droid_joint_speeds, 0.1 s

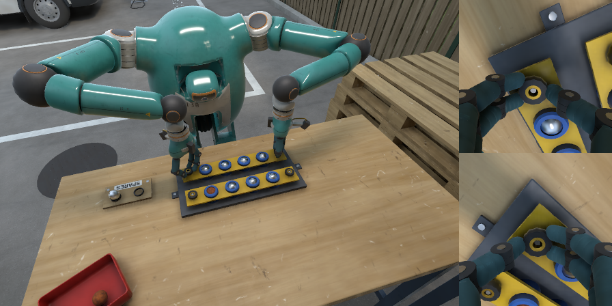R joints 100 54 -91 120 90 -73 -48, 370 -107 906, 0 -1 -100, -70 72 -1, 20, tips 0 -18 144, 12 18 146, -12 18 146. L joints 74 69 -65 125 -96 87 47, 368 203 905, 0 0 -100, 90 -43 0, 19, tips 0 18 144, 12 -18 146, -12 -19 146. Torso joints 473. Base. Camera 924 -73 1493, -70 14 -70, 24 97 -5

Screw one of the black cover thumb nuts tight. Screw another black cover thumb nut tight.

[0.00, 0.00, -0.04, -0.01, 0.04, 0.03, 2.21, 0.97, 0.000, 0.000, 0.000, 0.000, 0.000, 0.000, 0.000, 0.000, 0.000, 0.04, -0.01, -0.07, -0.01, 0.00, -0.04, -2.22, 0.96, 0.000, 0.000, 0.000, 0.000, 0.000, 0.000, 0.000, 0.000, 0.000, 0.004, 0.000, 0.000, 0.00]
